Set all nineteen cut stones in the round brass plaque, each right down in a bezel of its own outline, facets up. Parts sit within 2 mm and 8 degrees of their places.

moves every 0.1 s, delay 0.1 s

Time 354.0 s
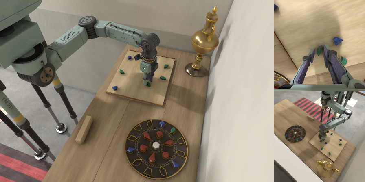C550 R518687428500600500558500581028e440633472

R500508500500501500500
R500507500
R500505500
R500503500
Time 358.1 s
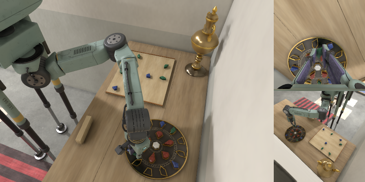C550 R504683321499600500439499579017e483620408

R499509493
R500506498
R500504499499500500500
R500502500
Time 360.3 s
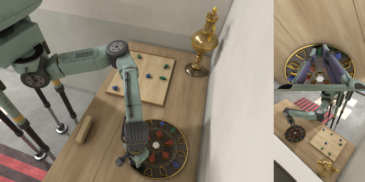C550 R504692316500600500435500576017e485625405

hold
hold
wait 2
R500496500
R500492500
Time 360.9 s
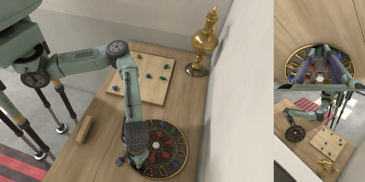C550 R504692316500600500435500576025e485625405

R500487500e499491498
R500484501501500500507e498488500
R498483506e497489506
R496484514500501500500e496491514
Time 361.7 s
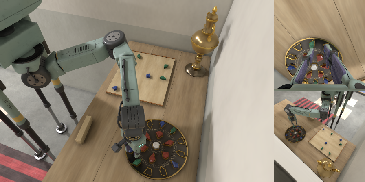C550 R501681326500600500438500578032e482618415

R483497559500507500500e476499556
R482499560501507501500e471499556
R483500560501507501500e467501554
R483500560501507501500e463504552
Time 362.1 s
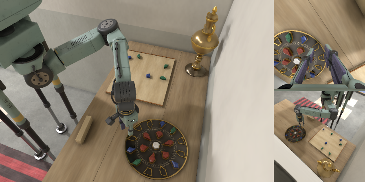C550 R494679351501600500446501584032e472618439

R483500560500507501500e458507550
R482501561500507501500e452507548
R483501560501507501500
R482500561501507501500
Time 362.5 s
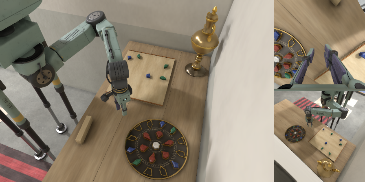C550 R487679376501600499455501589032e453620461

R483501559501507501500
R483503560501507501500
R485506553500506501500e445514523
R487508545500505501500e452511516
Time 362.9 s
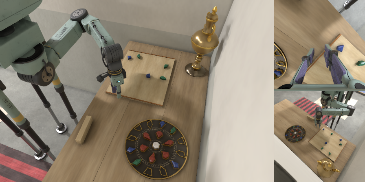C550 R479680402500600500464500593032e428626477

R490510535501504500500
R494511523501503500500
R496510514
R498508507
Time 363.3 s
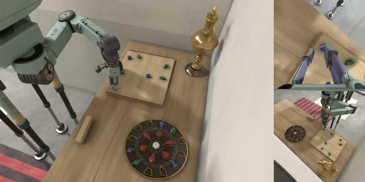C550 R474684417500600499470501595032e412631482

R499506503
R500505501
hold
hold
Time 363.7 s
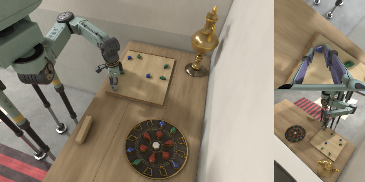C550 R474687419500600500470500595032e410633482

hold
hold
R501503499
R501506499500501500500
R501508499
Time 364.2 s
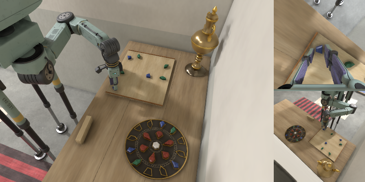C550 R474687419500600500470500595032e410633482

R500507500
R500505500
R500503500
hold
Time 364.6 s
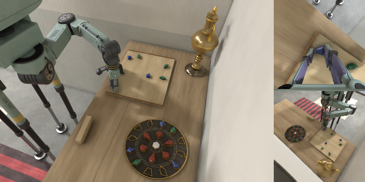C550 R474690419500600500471500596032e410635482

hold
R500500500500500500468
hold
hold
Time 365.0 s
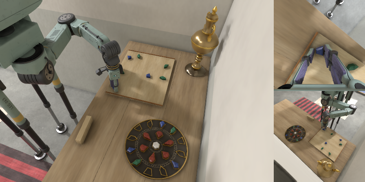C550 R474690419500600500471500596030e410635482

hold
hold
hold
hold
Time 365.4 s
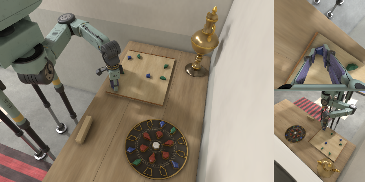C550 R474690419500600500471500596021e410635482

hold
hold
hold
R500496500
R500492500
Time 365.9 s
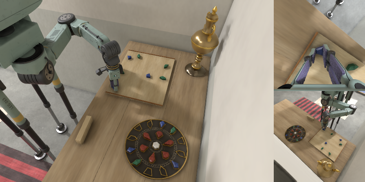C550 R474690419500600500471500596021e410635482

R500487500
R501484499
R503485494500499500500
R507487487500497500500e516487496
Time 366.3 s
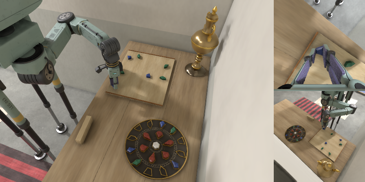C550 R474685419500600500471500596021e410633482

R513489477500495500500
R518491467500493500500
R523494456500491500500
R527496449500489500500
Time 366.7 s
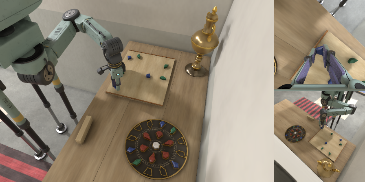C550 R479680409500600500465500593021e422627479

R529498444500488500500e561486467
R530500443499488499500e557487462
R531501442499488499500e554490458
R531503443499488499500
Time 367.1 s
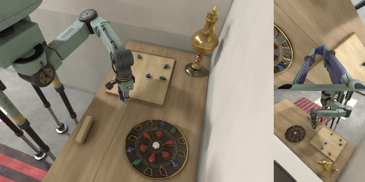C550 R491679387499600501449499586021e448622465

R527506449500489499500
R523508456500490499500
R518509467499493499500
R512511478499495499500
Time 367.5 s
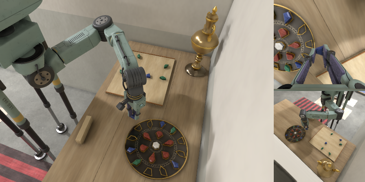C550 R503681365499600501436499577021e467621447

R507510488499497499500e507502490
R504509494
R502506498
R500504500
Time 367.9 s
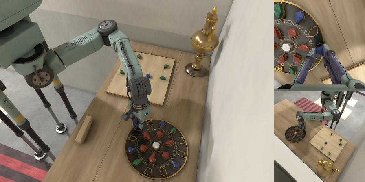C550 R506686358500600500433500574021e471622441

R500502501
R500501500
hold
hold
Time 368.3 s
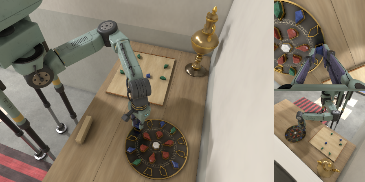C550 R507687358500600500433500574021e471623441

hold
R500502500500499500500
R500504500
R500505500
R500505500
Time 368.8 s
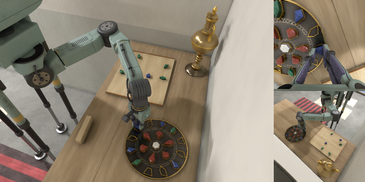C550 R507688358500600500432500573021e471623441

R500505500
R500505500
R500505500
R500505500
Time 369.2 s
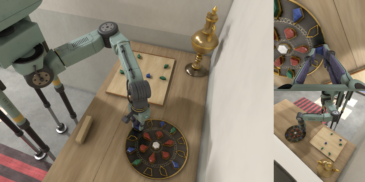C550 R507690358500600500432500573021e472625441

R500504500
R500503500
hold
hold
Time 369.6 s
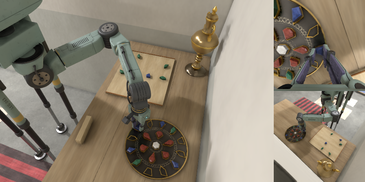C550 R507691358500600500432500573021e472625441

hold
hold
R500500500500500500510
R500500500500500500506
hold
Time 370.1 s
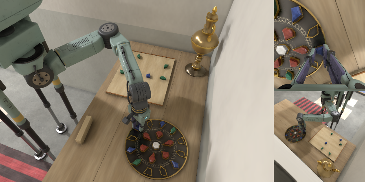C550 R507692358500600500432500573023e472626441

hold
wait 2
R500496500
R500492500
R500487500
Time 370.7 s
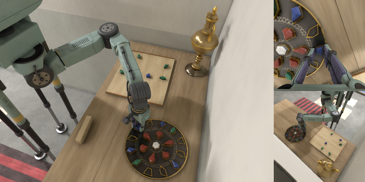C550 R507691358500600500432500573027e472625441

R500484501
R503483507e496488502
R506484515500499500500e492488508
R510486526500498500500
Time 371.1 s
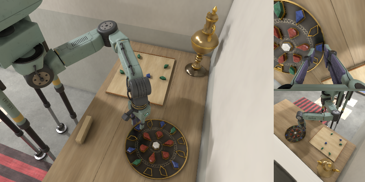C550 R507685359500600500432500573027e471622442

R514489537500498500500
R519492549500497500500
R522495556500497500500e479502525
R525497561500497500500e478501524
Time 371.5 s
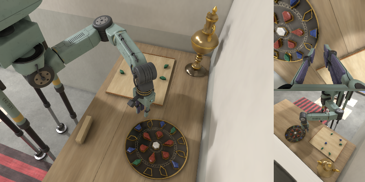C550 R513680374500600500430500571027e464621450

R525499562501497500500e480501520
R525500563501496500500e482502517
R524500563501496500500e485504514
R524500562500497500500e489506511
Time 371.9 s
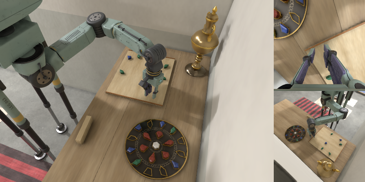C550 R523679400500600500426500568027e455622460

R526500564500497500500e491503508
R525500562501496499500e496501504
R524500561501496499500e499504502
R525501562501497499500e505505498
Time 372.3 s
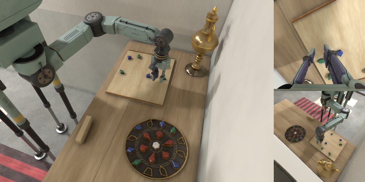C550 R534679427500600499423500564027e451624463

R525503561501497499500e507504495
R523506555501497499500e511505492
R520508548501497500500e513507489
R515509534e513506489
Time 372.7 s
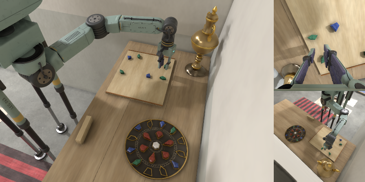C550 R544680453500600499420500560027e454626461

R511510524501499499500
R507510513501499499500
R504509507
R502506502
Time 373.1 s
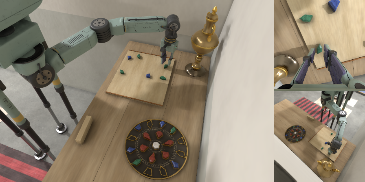C550 R548685465499600499419500558027e459629458

R501504500
hold
hold
hold
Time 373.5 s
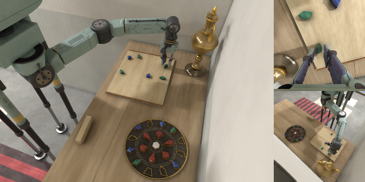C550 R549687465500600500419500558027e459630457

R500503499
R500506499
R500508499
R500507500
R500505500
